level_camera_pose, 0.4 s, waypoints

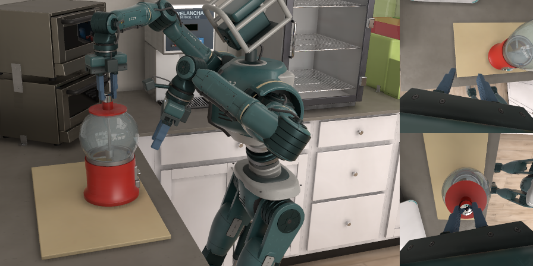R -261 426 1477, 0 100 0, 83 0 55, 27. L -102 483 1263, -42 91 -2, -5 0 100, 50. Base. Camera 1672, 1 34 94, 100 -2 0
R435606619500600500583500555027 L474621566458591498495500600050 B500500500

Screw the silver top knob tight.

R435606619500600500585500553044
